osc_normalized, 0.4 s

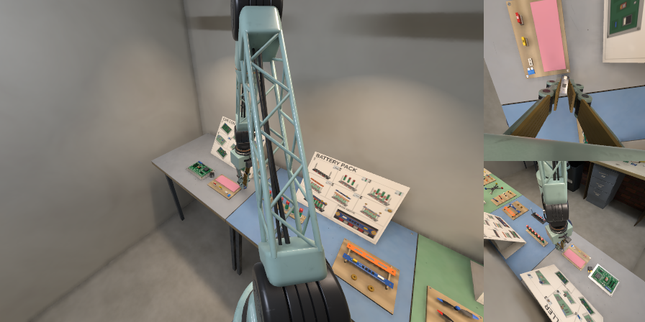R 521 -445 68, 1 -1 -100, -28 -96 1, 17. Base. Camera 35 145 833, 51 -60 -61, -76 -65 0

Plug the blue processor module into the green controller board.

[0.451, 0.048, 0.072, -0.007, 0.011, 0.564, 1.00, 0.000, 0.000, 0.000]
